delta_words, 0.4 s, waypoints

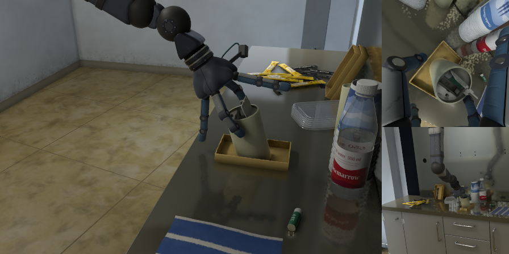R 111 365 759, 59 78 -18, -30 0 -96, 101, tips 0 -58 147, 115 0 129, 0 60 147, -112 0 131. Base. Camera 453, -1 45 89, 100 2 0

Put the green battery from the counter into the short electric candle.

R left 12 up 85 tipnear 3 ccw 6 tipleft 5 close 1t500500500i499500500m500498500r497500498 B500500500
